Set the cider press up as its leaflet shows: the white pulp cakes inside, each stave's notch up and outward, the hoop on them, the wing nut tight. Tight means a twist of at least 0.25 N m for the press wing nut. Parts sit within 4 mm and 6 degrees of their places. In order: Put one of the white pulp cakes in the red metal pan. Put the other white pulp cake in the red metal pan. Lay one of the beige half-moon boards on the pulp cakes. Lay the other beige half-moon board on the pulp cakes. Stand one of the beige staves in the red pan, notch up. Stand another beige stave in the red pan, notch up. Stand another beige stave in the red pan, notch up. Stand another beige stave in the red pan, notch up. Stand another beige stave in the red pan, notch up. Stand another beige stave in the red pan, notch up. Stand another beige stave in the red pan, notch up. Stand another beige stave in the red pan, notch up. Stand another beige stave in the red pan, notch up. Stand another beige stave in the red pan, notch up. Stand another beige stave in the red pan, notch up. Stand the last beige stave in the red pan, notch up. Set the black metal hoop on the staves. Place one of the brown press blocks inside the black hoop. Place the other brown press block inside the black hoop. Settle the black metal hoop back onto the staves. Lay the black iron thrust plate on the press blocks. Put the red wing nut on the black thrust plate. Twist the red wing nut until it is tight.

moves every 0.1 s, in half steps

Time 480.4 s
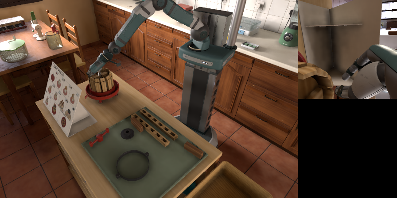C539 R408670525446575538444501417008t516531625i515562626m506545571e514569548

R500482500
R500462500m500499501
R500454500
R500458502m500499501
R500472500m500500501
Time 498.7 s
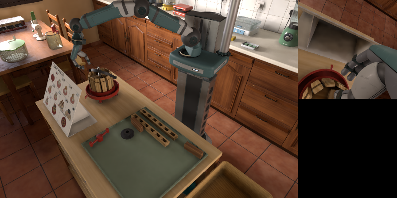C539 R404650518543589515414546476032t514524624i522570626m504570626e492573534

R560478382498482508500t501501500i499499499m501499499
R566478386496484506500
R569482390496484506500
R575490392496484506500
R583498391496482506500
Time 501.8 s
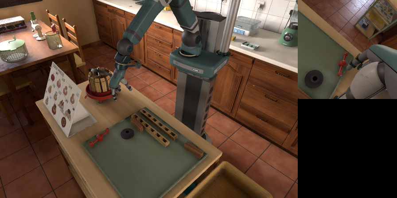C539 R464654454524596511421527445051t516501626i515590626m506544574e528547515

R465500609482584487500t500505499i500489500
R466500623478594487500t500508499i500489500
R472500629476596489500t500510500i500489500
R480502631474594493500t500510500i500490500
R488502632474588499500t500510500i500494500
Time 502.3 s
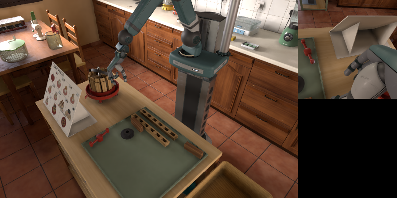C539 R457654484526590465407533518031t516513625i516573626m506544574e532541529

R496502630474582503500t500509500i500496500
R504504628474576505500t500502500i500497500
R508508624474572509500t500506499i501490498m500500499
R504524618474572509500t500505500i499500500m500500501
R498546614472572507500t500508499i500495499m500500499
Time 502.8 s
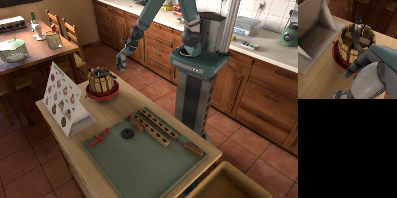C539 R456656514484577438438541567017t516523624i516565625m506544574e540537540

R489568608470572507500t499502500i499504500m500500501
R483584605468574507500
R483590603468574507500
R485588599468570509500t500499500
R493572582474556507500
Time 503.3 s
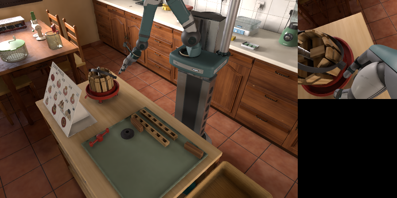C539 R451676540438556444485562577017t515525624i515568625m506544575e517547545

R496550560482538505500
R499528536490522504500
hold
hold
R500500504
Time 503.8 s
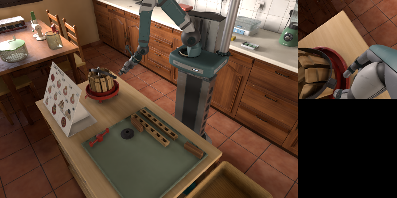C539 R450683549427549452498568573017t515524624i515569625m506544575e509553549

hold
hold
R496504500500500502500
R490508498498502504500
R486512496498502506500
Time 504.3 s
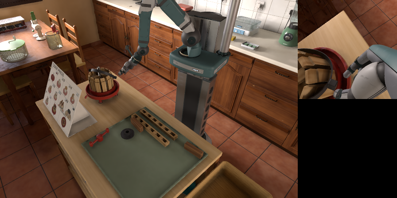C539 R449684549426548452497568573017t515524624i515569625m506544575e508555549

R484514497498502506500
R484514495498502506500
R484510493498500504500
R486508492
R488508492
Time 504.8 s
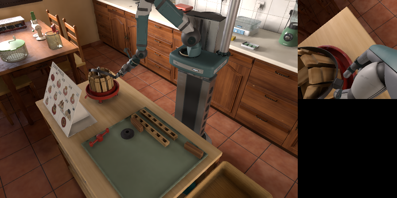C539 R444687547424544452495569572017t515524624i515569625m506544575e503559548

R490506492500498500500
R492504494
hold
R498500500
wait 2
Rt500505500i500497500
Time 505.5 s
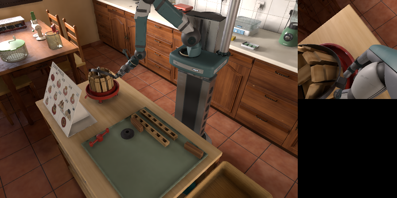C539 R442688546424544451494570572017t515525624i515569625m506544575e502560548

hold
Ri500497500
Rt500504500i500496500
hold
Rt500503500i500496500
Rt500504500i500496500
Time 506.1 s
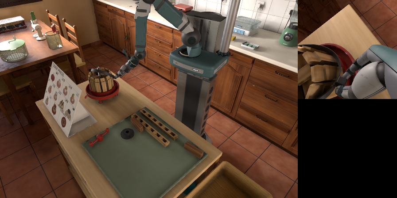C539 R442688546424544451494570572006t515532624i515562625m506544575e502560548

Ri500496500
Rt500502500i500501500
Rt501509497i502491497m500500498
Rt502520492i504480492m500500497
Rt503528487i505472487m500500497
R500500500t503527488m500500497
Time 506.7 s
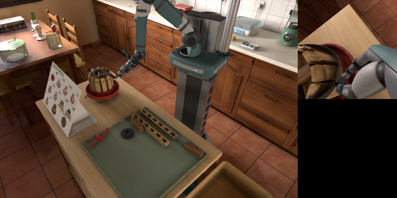C539 R442688546424544451494570572002t516535624i517560625m506544572e502560548

Rm500500497
Rm500500497
Rm500500497
hold
Rm500500497
R500500502502500502500
R500498504502498504500m500500497
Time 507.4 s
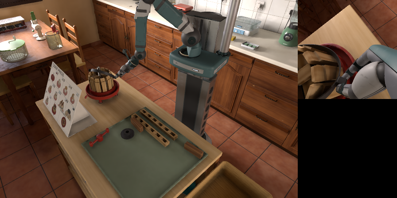C539 R442688546424544451493569572002t515535624i516559625m506544566e501560548

R500496506504498508500
R500496508504498510500i505474488m500501497
R500496508506498512500
R500496510506498512500
R500496510506498512500
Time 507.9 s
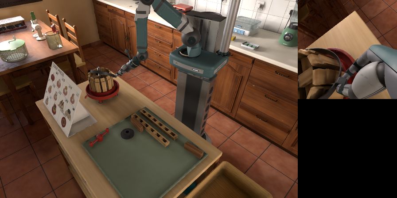C539 R442687549422539452485564575003t515535624i516559625m507545562e500562550

R498496510508496512500
R498496510510494508500
R498496510512492506500
R498498510514490504500
R498498510516490503500
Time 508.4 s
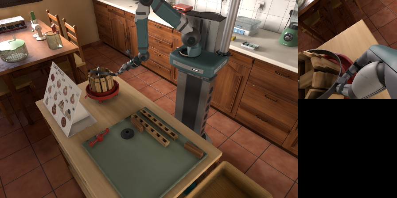C539 R443686551423540451477554581003t515535624i516559625m507545562e499564552

R498496512518490501500
R498496512518488501500
R496496510518488501500
R498498510516490501500
R498496510516490501500
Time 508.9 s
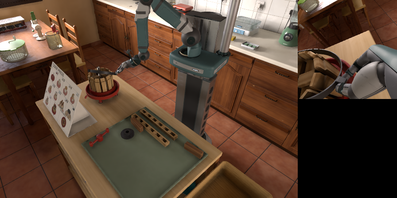C539 R442686554428548451468540586002t517535624i516560625m507545562e499564554

R498494512516490501500
R498492512516490501500
R498494510516492501500
R498496506512494502500
R498496504508496502500
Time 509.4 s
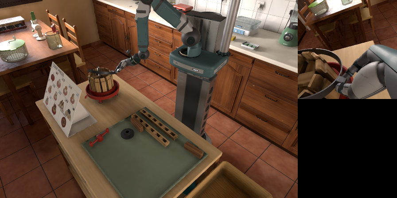C539 R442685557431554452461528588002t517535624i516560625m507545562e500563555

hold
hold
R500500500500500500500
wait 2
R500498502502498500500
R500496502506496500500t500526489
